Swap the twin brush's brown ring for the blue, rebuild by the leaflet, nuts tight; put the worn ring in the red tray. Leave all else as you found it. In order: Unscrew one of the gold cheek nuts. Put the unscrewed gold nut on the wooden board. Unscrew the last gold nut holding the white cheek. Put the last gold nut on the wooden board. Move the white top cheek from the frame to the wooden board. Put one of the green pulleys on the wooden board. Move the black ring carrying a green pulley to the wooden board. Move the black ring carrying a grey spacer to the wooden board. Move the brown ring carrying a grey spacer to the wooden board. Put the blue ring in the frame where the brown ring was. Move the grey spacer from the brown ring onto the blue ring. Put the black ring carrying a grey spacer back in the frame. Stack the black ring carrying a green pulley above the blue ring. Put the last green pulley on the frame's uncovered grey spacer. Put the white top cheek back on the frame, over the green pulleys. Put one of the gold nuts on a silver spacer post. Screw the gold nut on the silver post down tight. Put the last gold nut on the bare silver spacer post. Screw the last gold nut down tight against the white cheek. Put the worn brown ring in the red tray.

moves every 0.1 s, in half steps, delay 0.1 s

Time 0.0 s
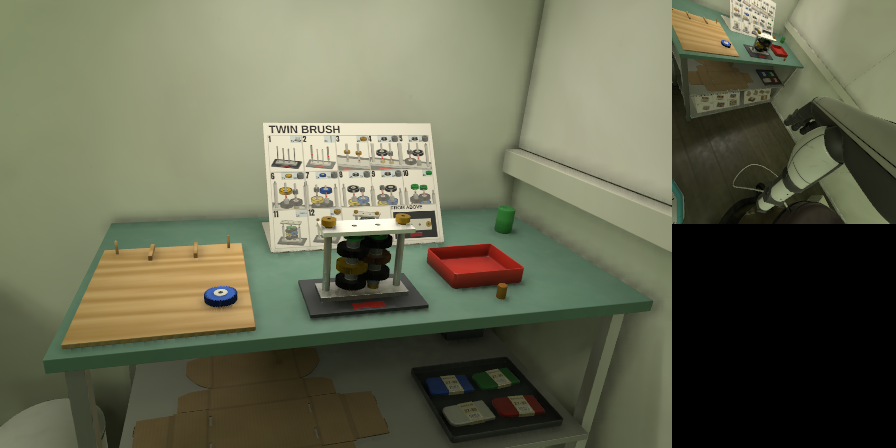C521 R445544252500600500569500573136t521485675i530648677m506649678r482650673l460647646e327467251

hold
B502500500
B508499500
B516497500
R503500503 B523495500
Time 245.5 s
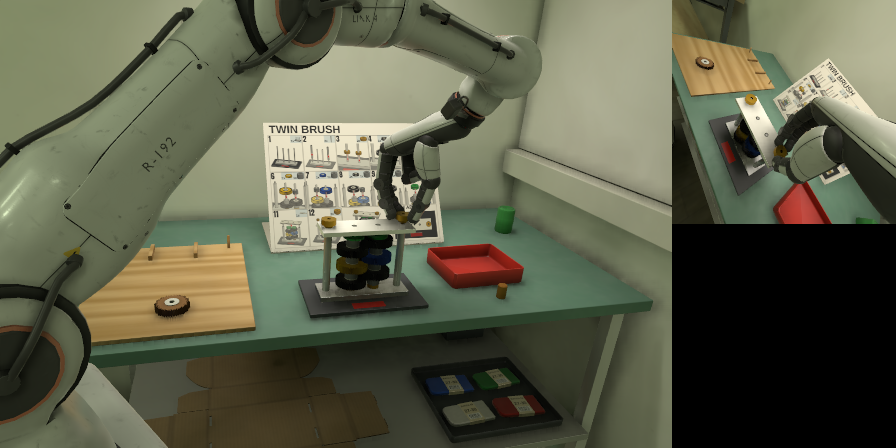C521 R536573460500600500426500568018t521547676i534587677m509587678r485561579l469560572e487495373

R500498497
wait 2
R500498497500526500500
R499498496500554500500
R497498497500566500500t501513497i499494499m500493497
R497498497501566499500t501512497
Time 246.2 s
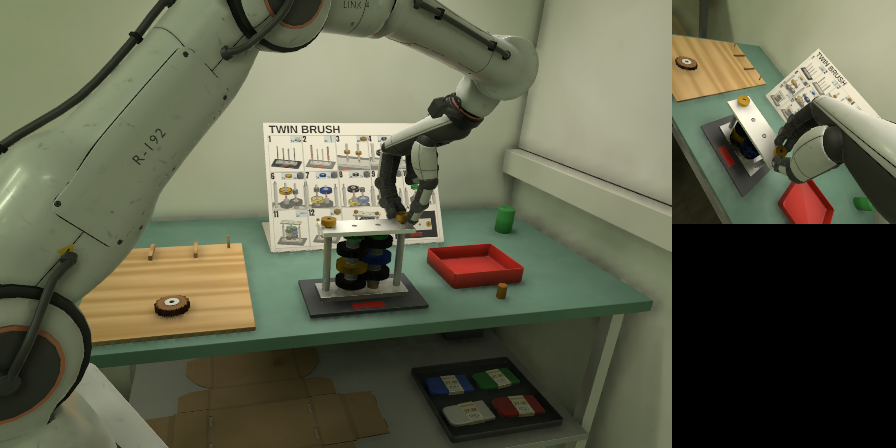C521 R536573460500600499441500581018t521548676i534587678m509587678r485561579l469560572e484490370

R497498497501566499500
R497498497503562497500
R500498497503538497500
hold
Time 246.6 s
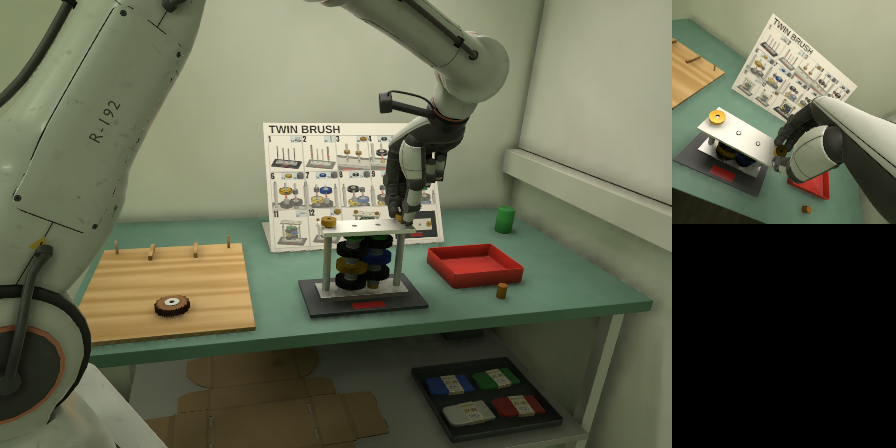C521 R536573460499600499486500599018t521547676i534586678m509587678r485561579l469560572e473480361

hold
R499498499
Rt501509498i499496499m500495498
Rt500503499i500499499m500498499
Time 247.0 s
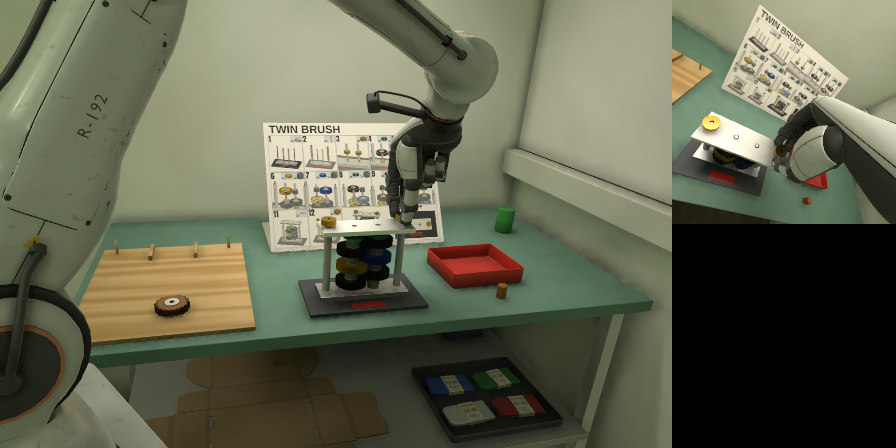C521 R536573460500600500491500600018t521547676i534586678m509587678r485561579l469560572e471479360

R503496500500498500500t500499500i500501500m500501500
R518496513500484500500t500499500i500501500
R533498529500472500500t500499500i500502500m500502500
R528500545500478500500t500500499i500503500m500503500
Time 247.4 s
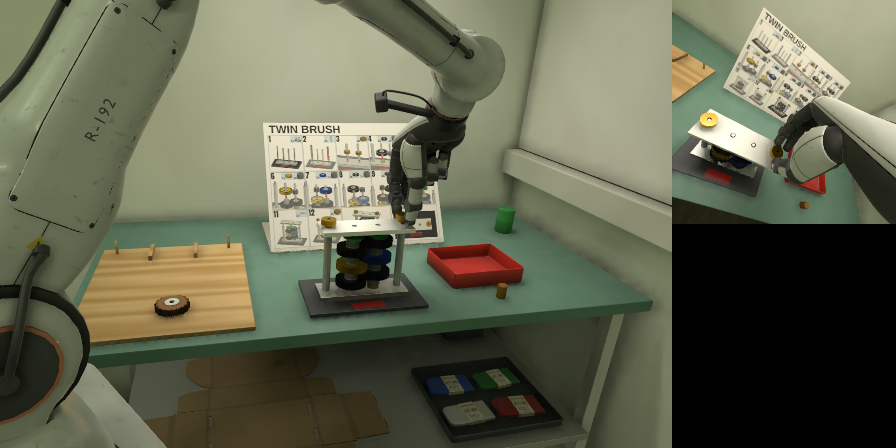C521 R539572462500600500484500599023t521544677i534588678m509588678r485561579l469560572e473480362

R511500553t500496499i500506500m500506500r500499502l500499502
R486498549t500491500i500508500m500508500
R472498540r500497509l501497507
R478496523m500504500r500498506l502496506
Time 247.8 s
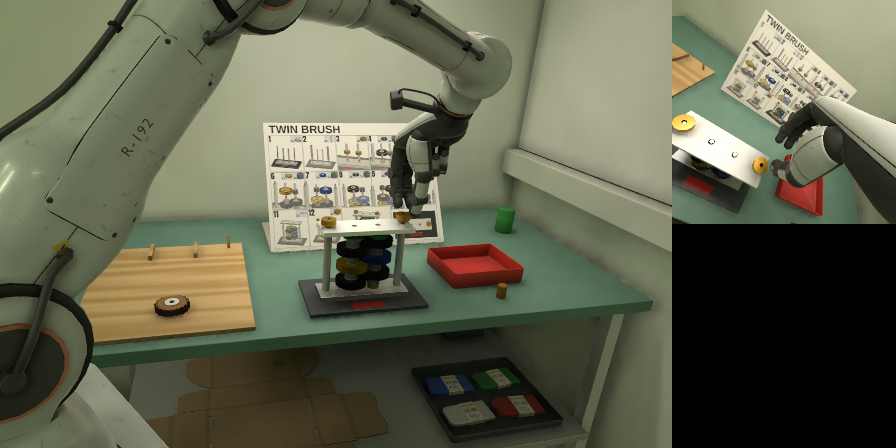C521 R539573473499600499477500597035t521539676i534595678m509595678r486560581l468559574e480488370

Rr501496506l501498507
R500498497r501498505l500500504
Rl500501504
R499498496r500500503
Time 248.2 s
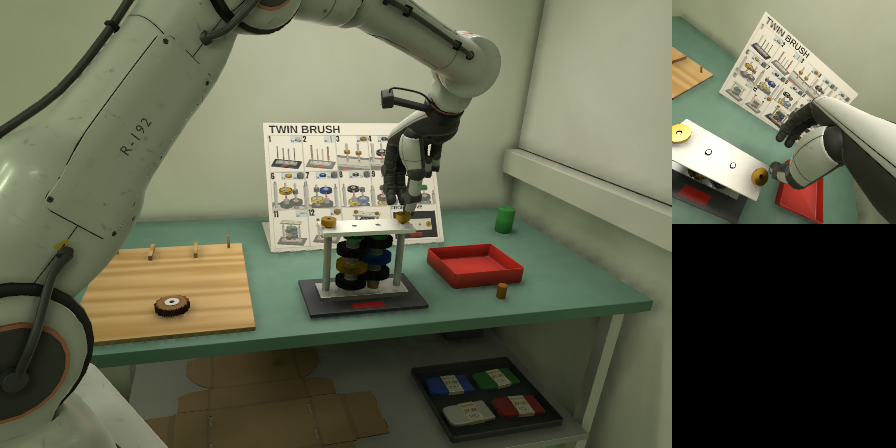C521 R538573475500600500477500597040t521536677i534597678m509597678r487556590l469556582e479488371

R497498491r499501502l501500502
R498498489r499501502l501499501
R496498487l501499501
R496500487r500501501
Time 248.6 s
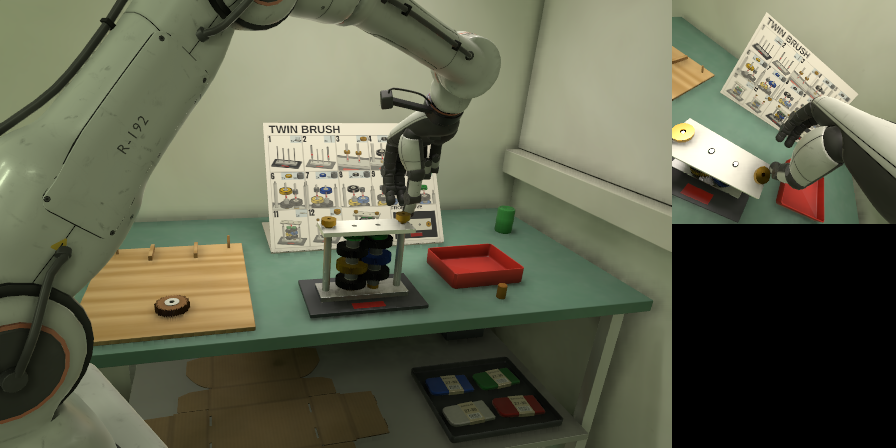C521 R537573474500600500477500597040t521536677i534597678m509597678r486556593l470556584e479487371

R496498487
R498498486
R499500484t503495501
R501500483t504492502
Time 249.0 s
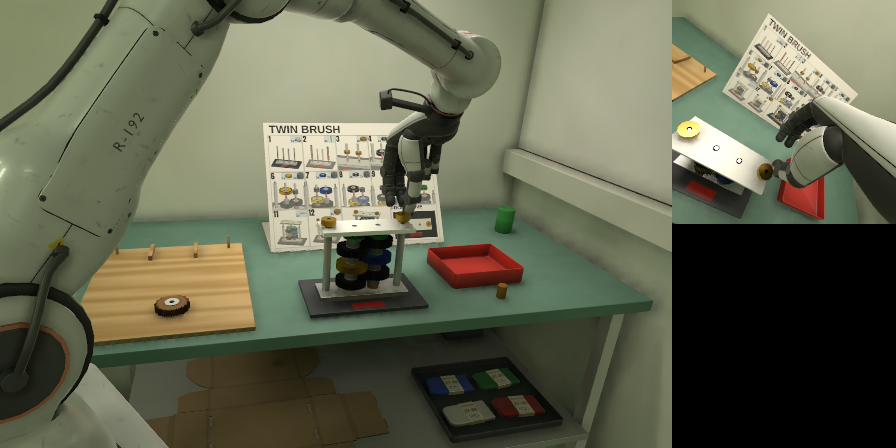C521 R537572472500600500477500597034t519542675i534597678m509597678r486557594l470555585e478486369

R501500483t505490502
R501500483t506487503
R499502482t507485503
R496502481t507484503
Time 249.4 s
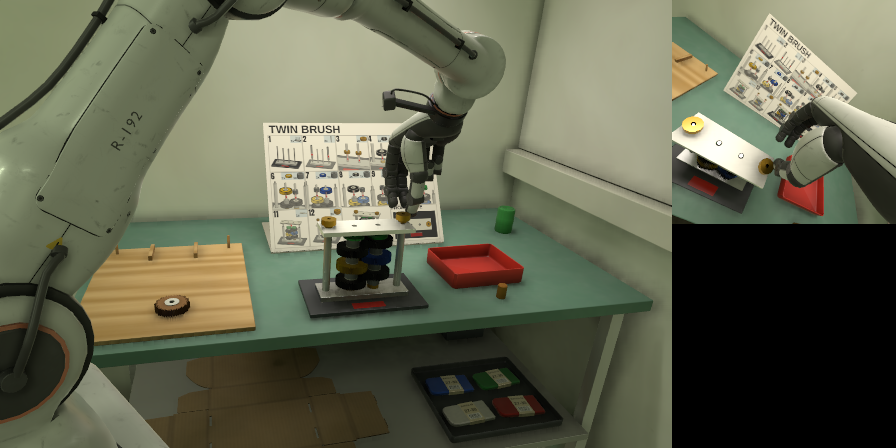C521 R538572470500600501477500597033t518543675i534597678m509597678r486557594l470555585e478485368

R494502481t509484502
R491502484t511490501
R492500488t509498500
R492500491t505504500
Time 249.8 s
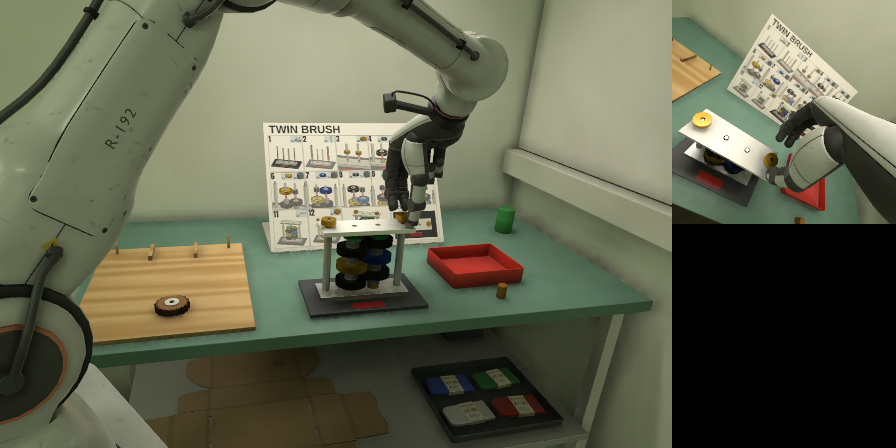C521 R537573466500600500477500597052t525524678i534597678m509597678r486557594l470555585e477484366

R489498491t502507500
R489496491t500508499
R489498491t498509499
R490500495t497509499
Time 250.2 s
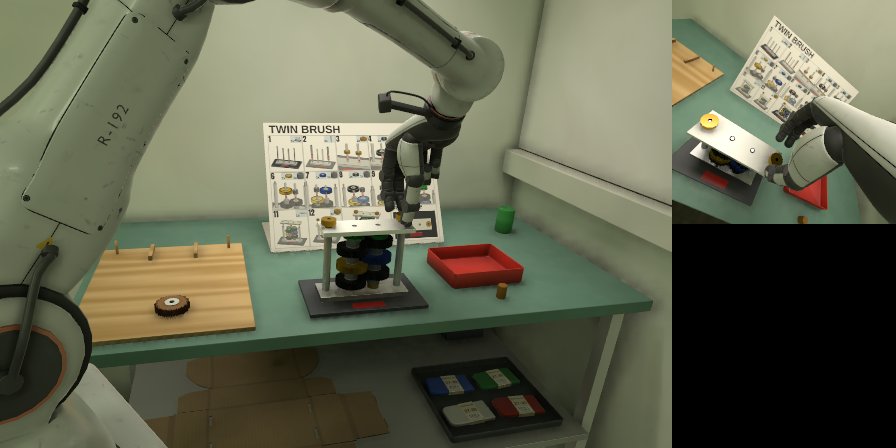C521 R535573464500600500477500597047t526528678i534597678m509597678r486557594l470555585e475482365

R489498500t497509499
R486498502t498510499
R486498502t499511498
R486498505t500512498
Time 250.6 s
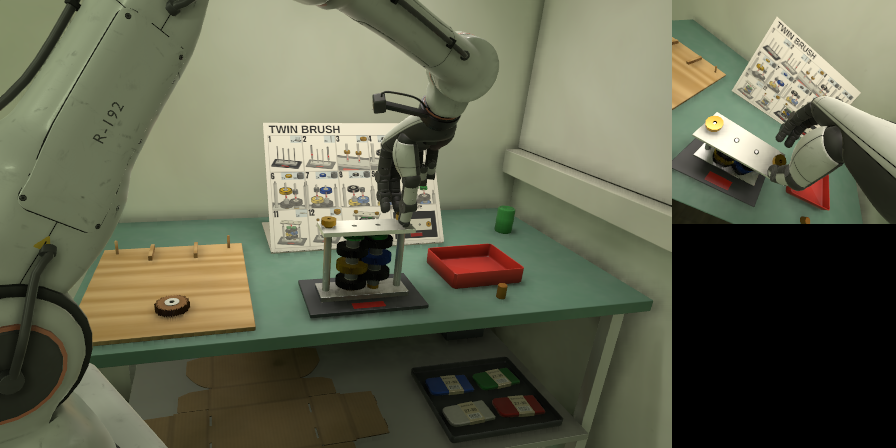C521 R533573464500600500477500597046t522530678i534597678m509597678r486557594l470555585e474481364

R488498508t500513498
R490496512t500514498
R491496514t499515497
R493496512t497515497
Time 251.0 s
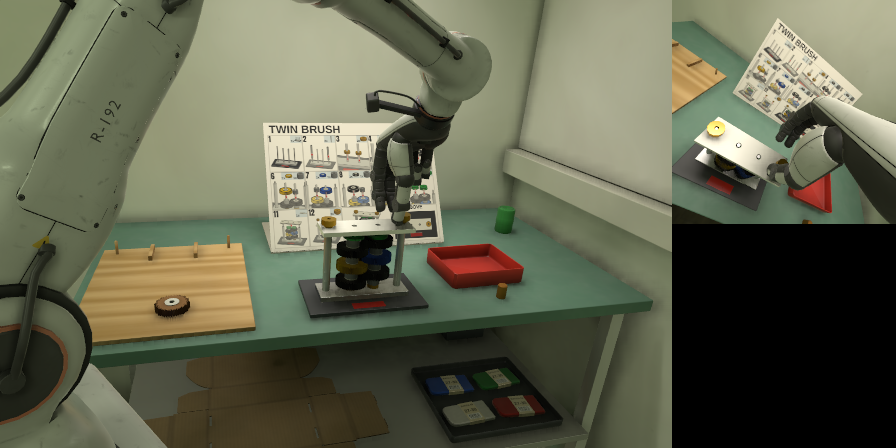C521 R531573465500600500478500597044t525532677i534597678m509597678r486557594l470555585e473481364

R495498513t495513497
R500498511t493507498
R501498510t493500500
R503498509t494496501
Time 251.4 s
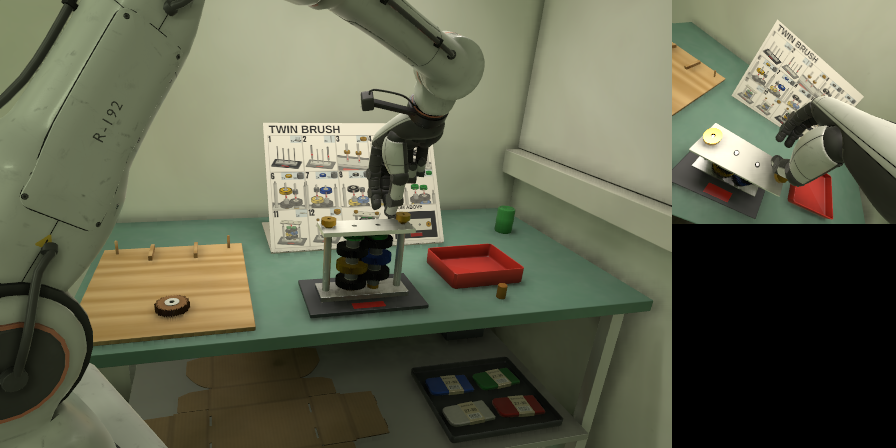C521 R530573468500600500478500597028t523547674i534597678m509597678r486557594l470555585e473481365

R501498510t495494501
R503498509t496492501
R507498507t497491501
R510498505t498491502
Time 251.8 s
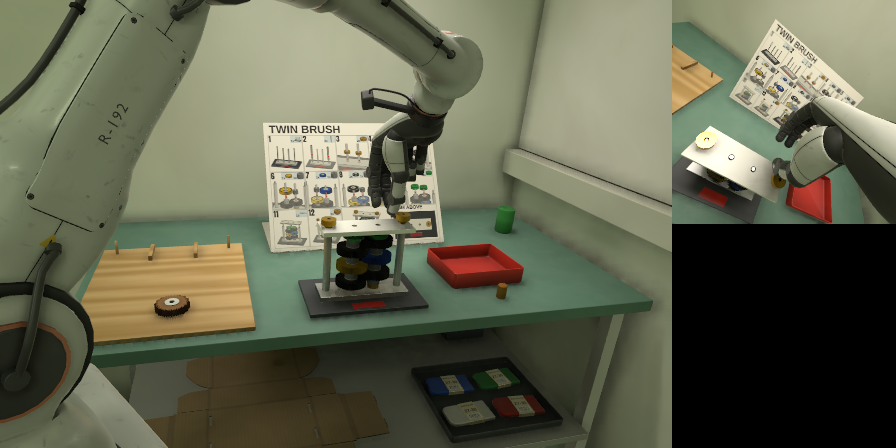C521 R530573471500600500477500597032t520543675i534597678m509597678r486557594l470555585e473482367

R510500505t498491502
R510500505t498490502
R510500505t498490501
R510500502
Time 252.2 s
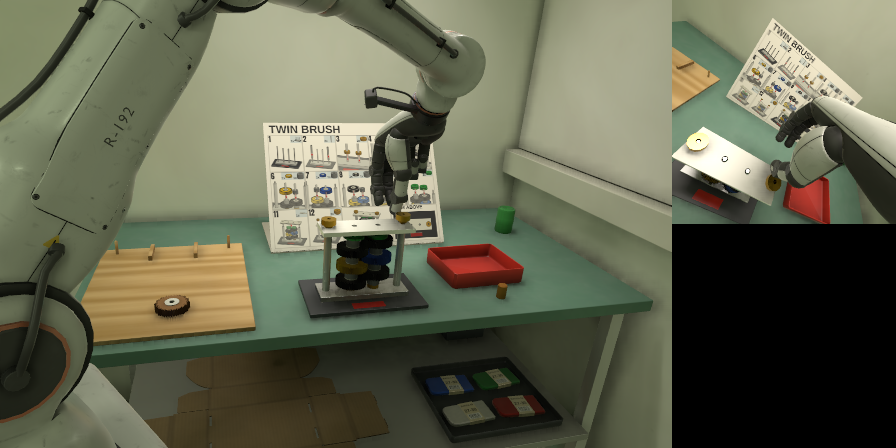C521 R531572473500600500478500597037t521539676i534597678m509597678r486557594l470555585e475484368

R511500498t497491501
R516500493
R516502491t497491501
R515502489
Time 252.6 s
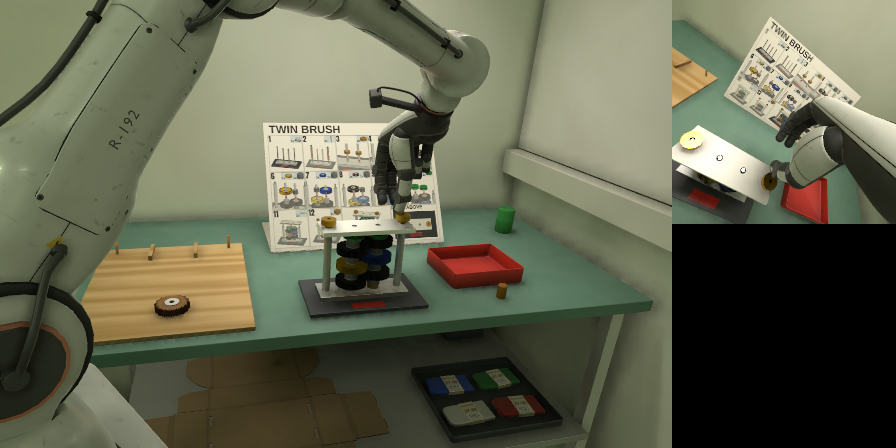C521 R533572473500600500478500597037t521539676i534597678m509597678r486557594l470555585e476485369

R513502488t497489502
R515502486t497487502
R515502486t497485502
R511502482t499484502
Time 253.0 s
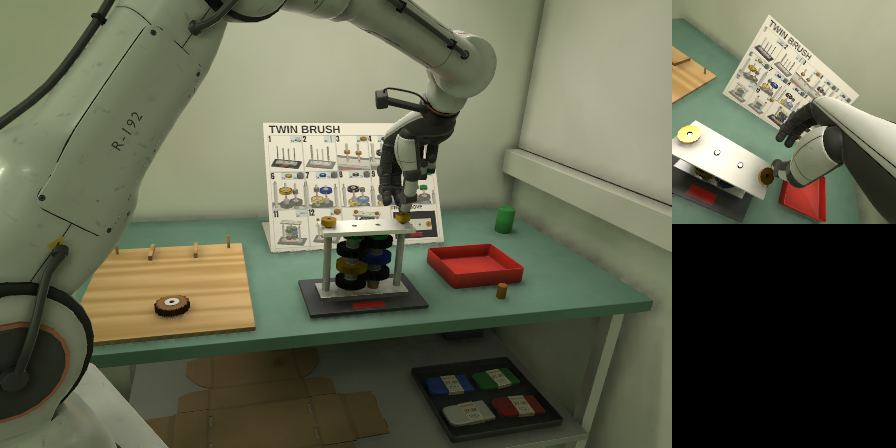C521 R536572473500600500477500597036t518540676i534597678m509597678r486557594l470555585e477486369

R505502482t502486502
R502502482t505488502
R499500484t507493501
R499500487t509498500
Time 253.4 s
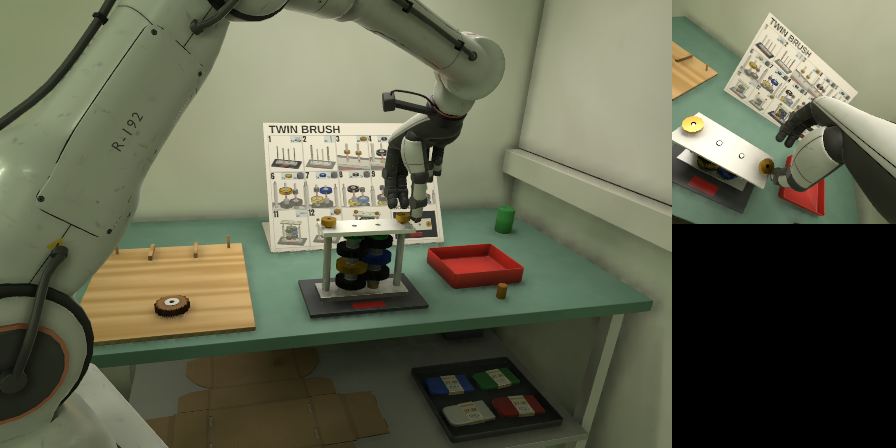C521 R538573470500600500477500597050t516525678i534597678m509597678r486557594l470555585e478485368

R499498487t508503500
R496498487t508507500
R493498487t506509500
R493498487t506510499
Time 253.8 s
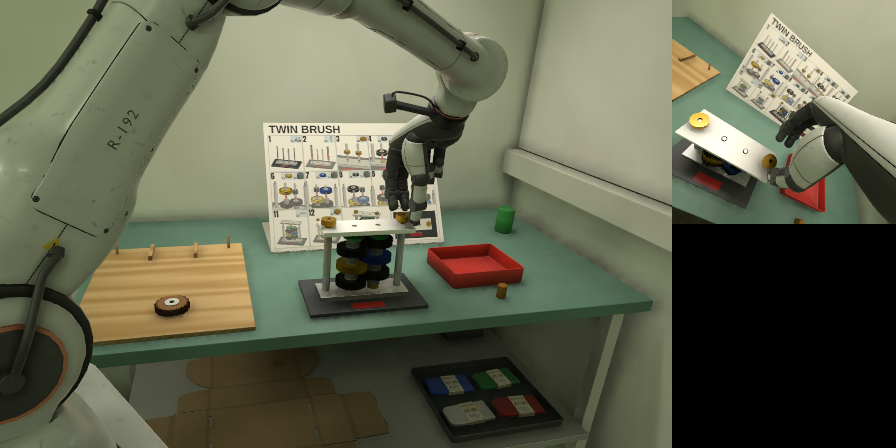C521 R538573467500600500477500597050t520525678i534597678m509597678r486557594l470555585e477484367

R492498488t506511499
R489498491t505511498
R486498494t505511498
R483498494t505512498
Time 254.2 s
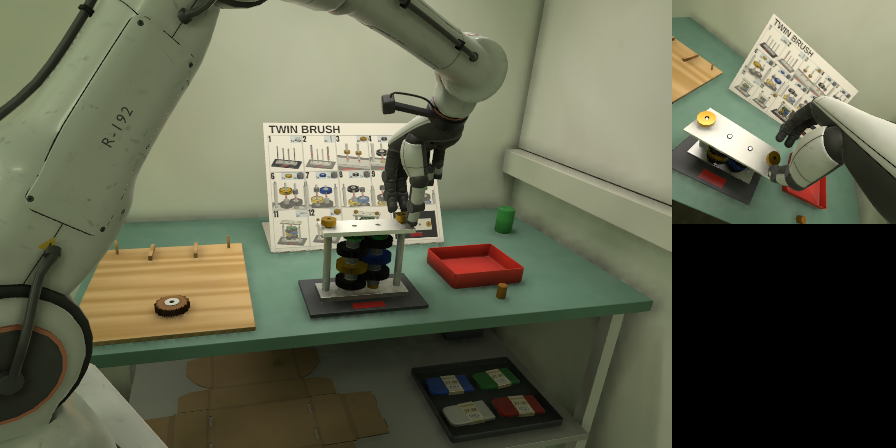C521 R537573465500600500477500597045t521530677i534597678m509597678r486557594l470555585e476483365

R483498497t505512498
R484496501t505512498
R484498504t503513498
R484498504t502514498
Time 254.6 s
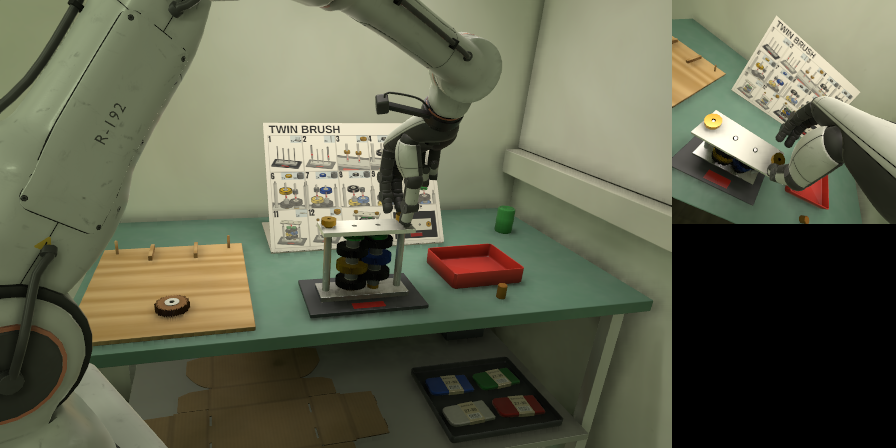C521 R534573464500600500477500597044t525531677i534597678m509597678r486557594l470555585e475482364

R486496505t500515498
R488496508t498514498
R491496511t496513498
R493496512t494511498
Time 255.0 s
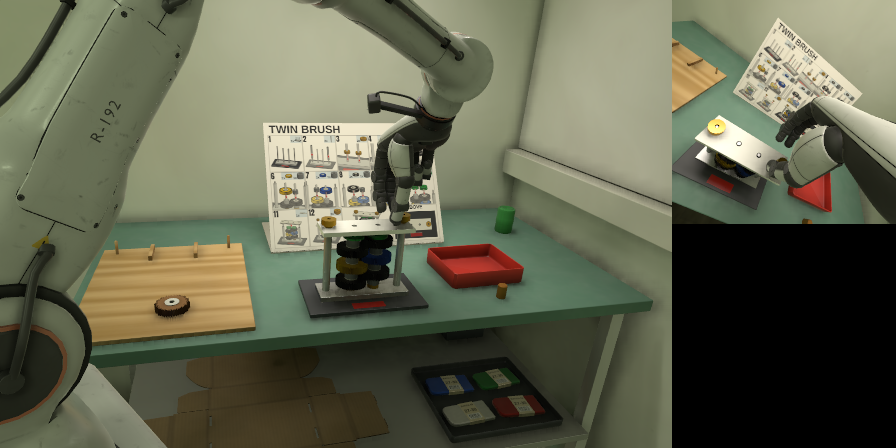C521 R532573465500600500478500597039t528537677i534597678m509597678r486557594l470555585e473481364

R494496511t493509498
R495498510t492505498
R498498510t492500499
R501498510t492496500
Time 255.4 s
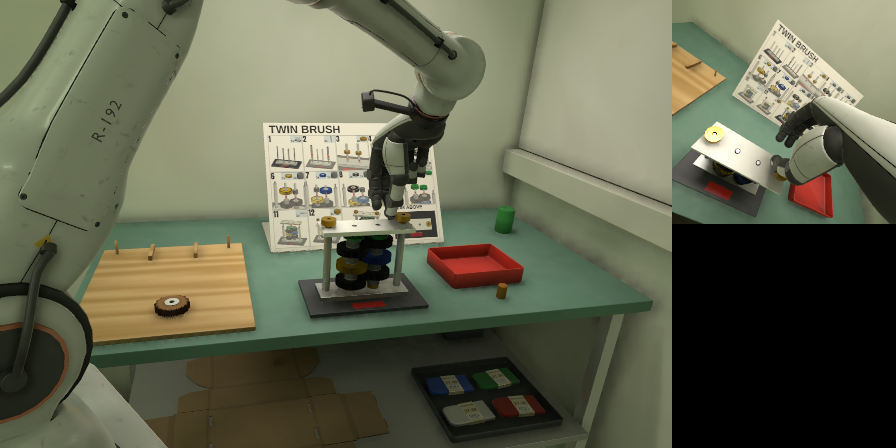C521 R530573467500600500478500597029t525547675i534597678m509597678r486557594l470555585e473481365

R503498509t492494500
R503498509t492494501
R503496509501498499500t492492501
R507496507t493492501
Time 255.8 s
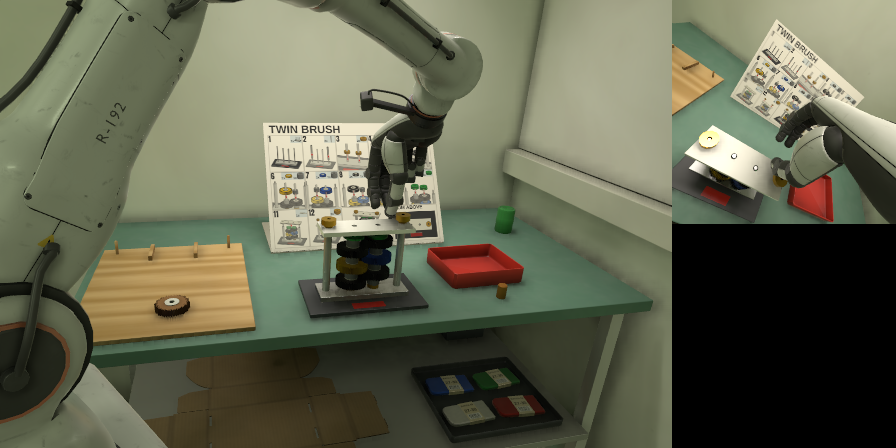C521 R529573470499600500478500597033t522543675i534597678m509597678r486557594l470555585e473482366

R511498506t493492501
R511500503t495491501
R511500503t496490501
R511500503t497489501
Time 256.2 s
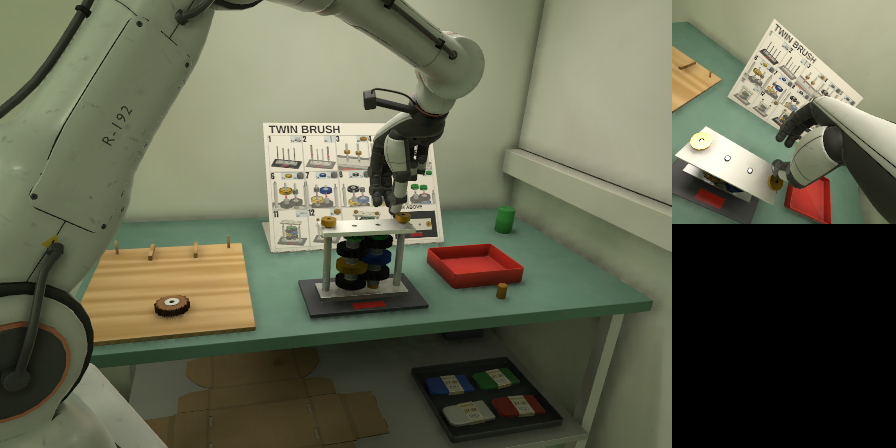C521 R531573472500600500477500597035t519541675i534597678m509597678r486557594l470555585e474483368

R511500503t497489502
R513500499t498490502
R514502495t498490502
R513502491t499490501
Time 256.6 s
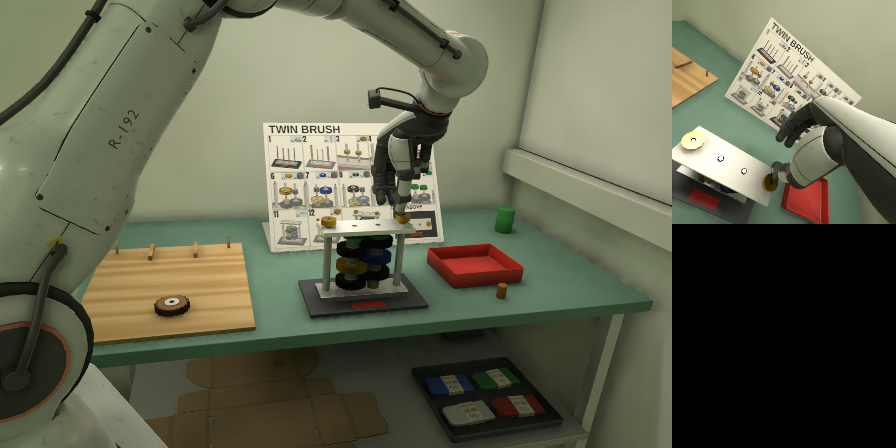C521 R533573474500600500477500597038t519538676i534597678m509597678r486557594l470555585e476485369

R515502489t499489501
R516502488t499488501
R516502488t499486502
R513502485t499485502
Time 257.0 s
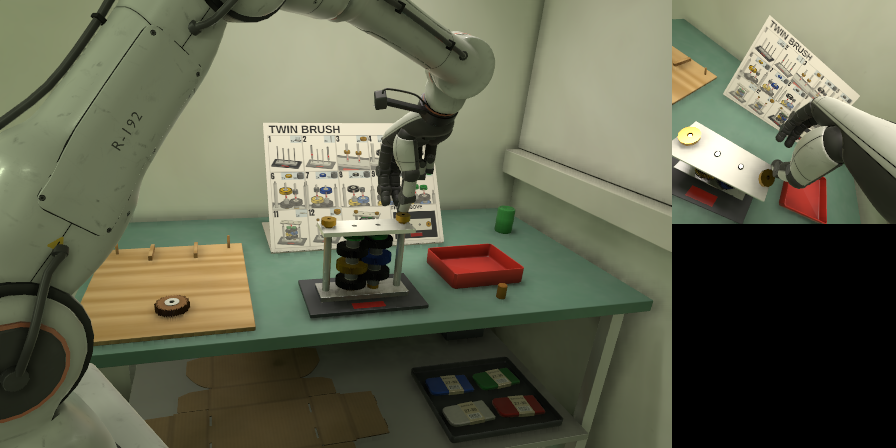C521 R535573473500600500477500597035t520540676i534597678m509597678r486557594l470555585e477486369

R509502483t501485502
R505502482t503486502
R501502483t506488502
R499500484t507492501
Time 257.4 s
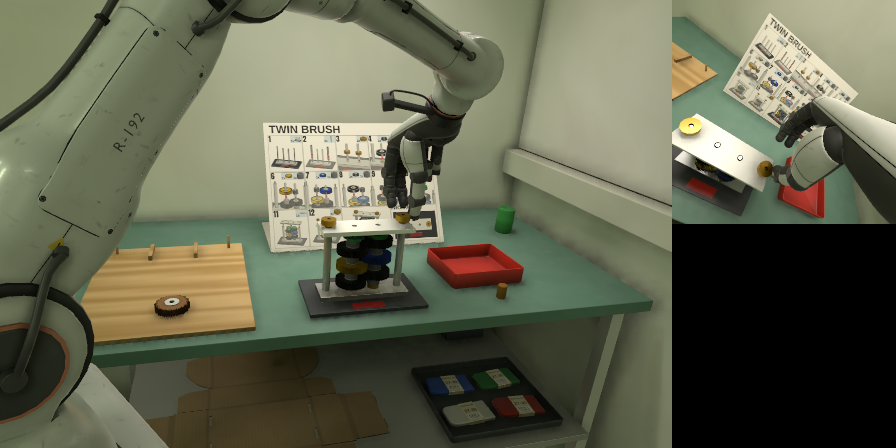C521 R538573471500600500477500597046t515530677i534597678m509597678r486557594l470555585e478486369

R499500484t509498501
R498500486t509502500
R496498487t508506500
R495498489t507509499
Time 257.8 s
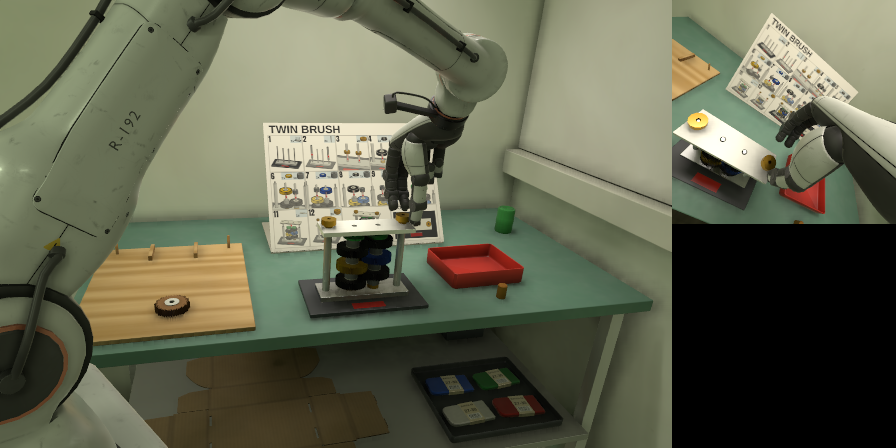C521 R538573468500600500476500597052t520524678i534597678m509597678r486557594l470555585e478485367

R493498487t506510499
R492498488t506511499
R489498491t505512499
R488498493t505512498
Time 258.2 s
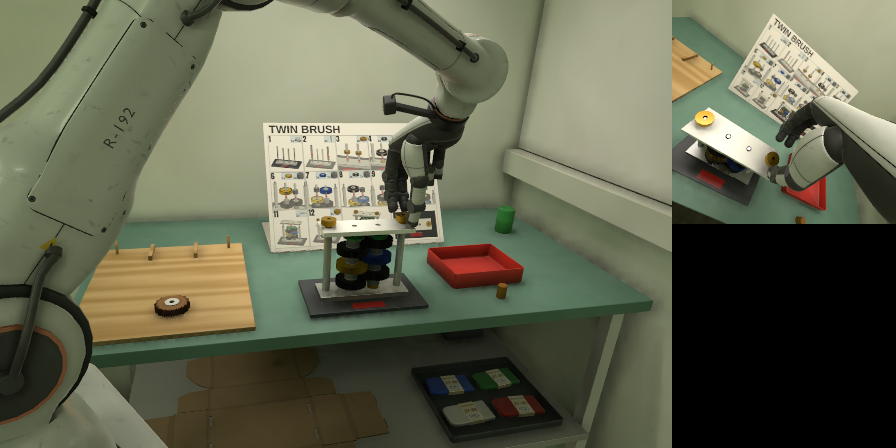C521 R537573465500600500477500597047t522529678i534597678m509597678r486557594l470555585e477483366

R486498494t505512498
R485498495t505512498
R483496499t504512498
R483496502t503513498
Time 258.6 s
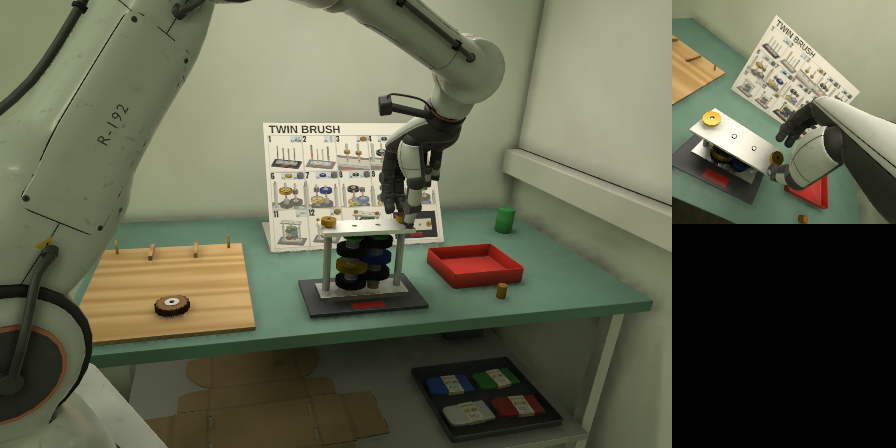C521 R535573464500600500477500597044t523532677i534597678m509597678r486557594l470555585e475482364

R483498505t502514498
R484498507t501515497
R487496507
R490496510t497514497
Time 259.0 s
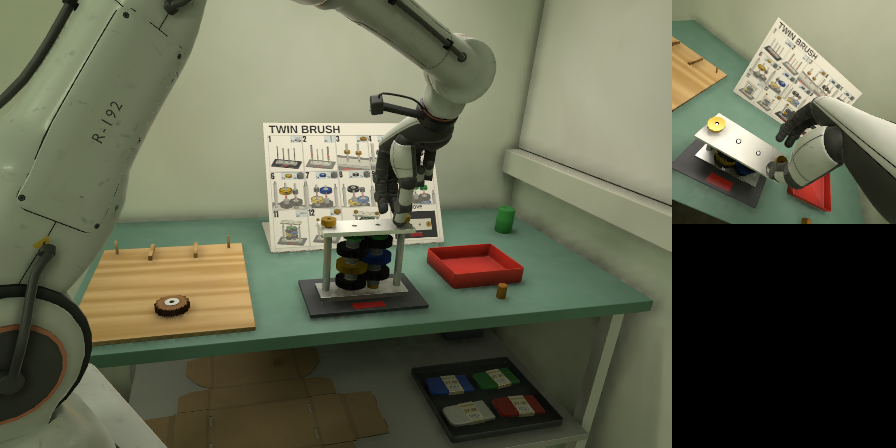C521 R532573464500600500477500597041t527535677i534597678m509597678r486557594l470555585e474481364

R493496512t495512498
R494496511t493509498
R495496510t492505499
R498498510t492500500
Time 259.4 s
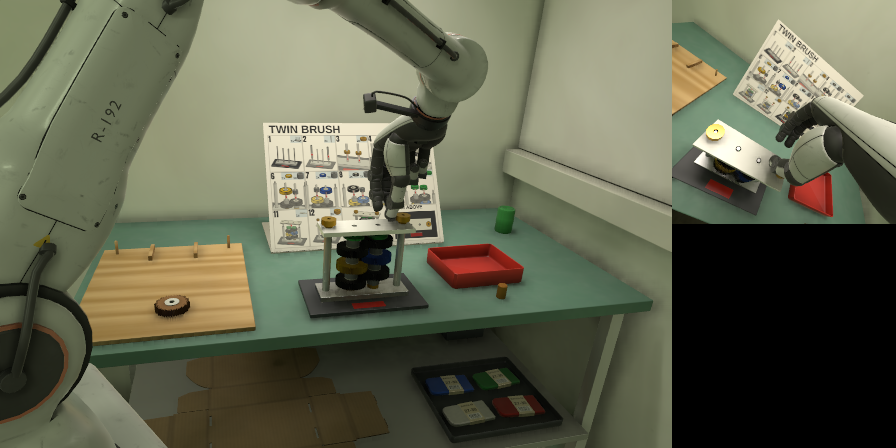C521 R530573467500600500477500597029t526547675i534597678m509597678r486557594l470555585e473481365

R501498510t492496501
R501498510t492494501
R503498509t492492501
R503498509t493491501
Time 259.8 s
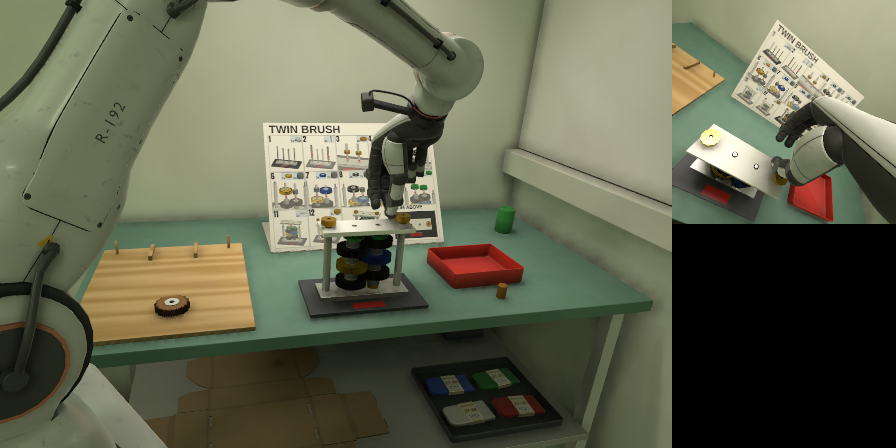C521 R530573469499600500477500597031t523545675i534597678m509597678r486557594l470555585e473482366

R504498507t493491501
R507498507t494491501
R508498506t494491501
R508498506t495491501
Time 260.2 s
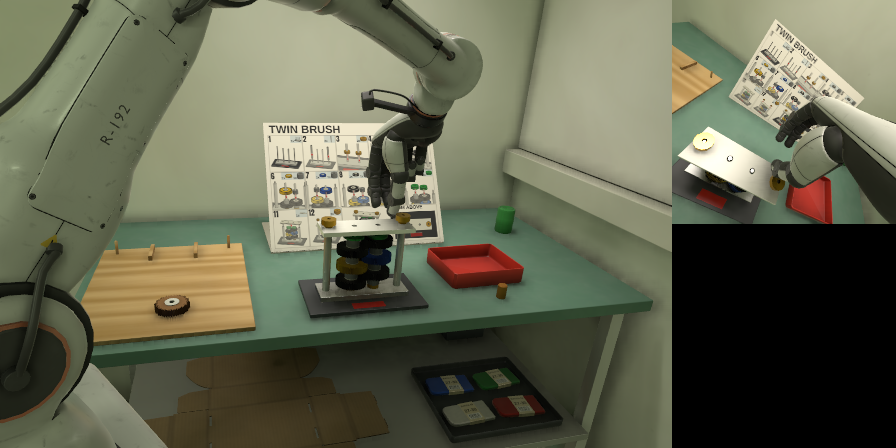C521 R530573472500600500477500597036t520540676i534597678m509597678r486557594l470555585e474483368

R510498505t496491501
R511500506t497491500
R508500506
R507500504
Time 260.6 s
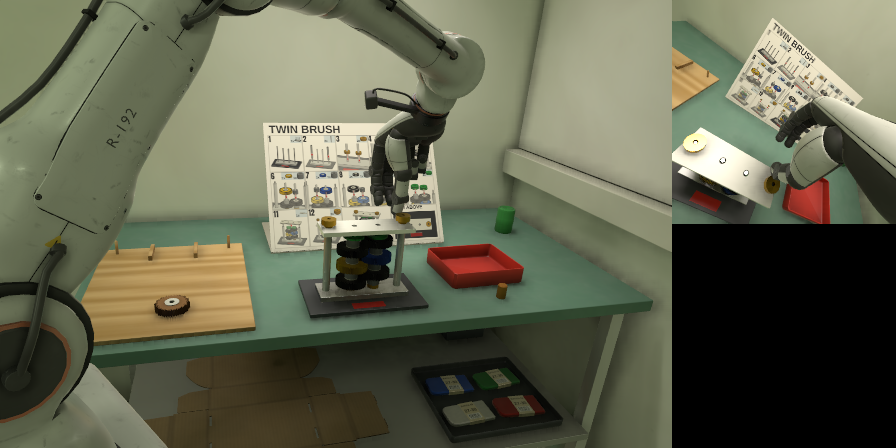C521 R532573474500600500477500597040t518535676i534597678m509597678r486557594l470555585e475484369

R504500502t500494501
Rt501496501
Rt501497501
Rt502498501
Rt502499501
R503500494t503499501
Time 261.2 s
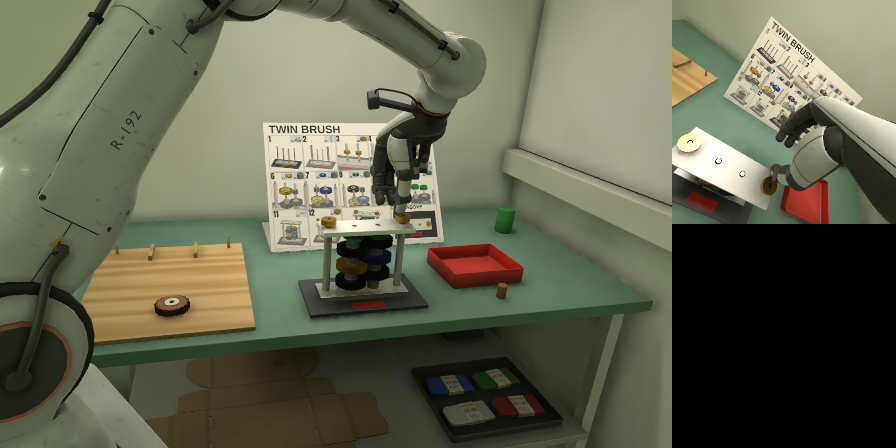C521 R532573475500600500477500597043t519533677i534597678m509597678r486557594l470555585e476485370

R507498493t503500501
R510498490
R510498490t501498500
R509498489
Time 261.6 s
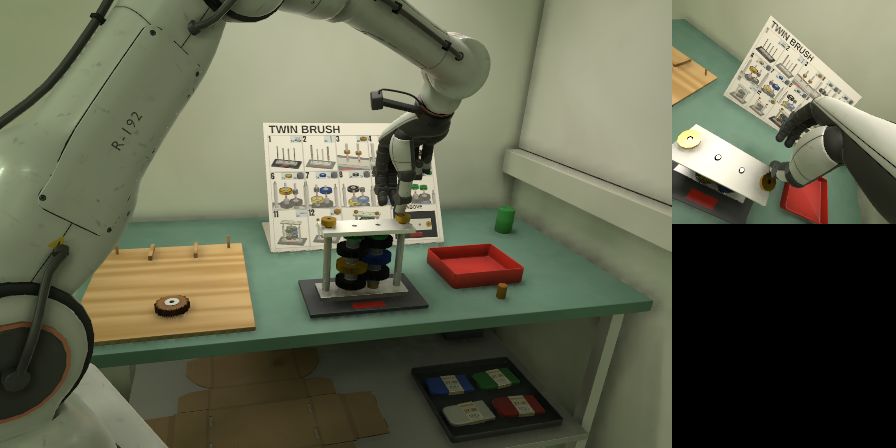C521 R534573474500600500477500597038t523538677i534597678m509597678r486557594l470555585e477486370

R510500488
R512498489t498492501
R512498489t497490501
R510500485t497489502
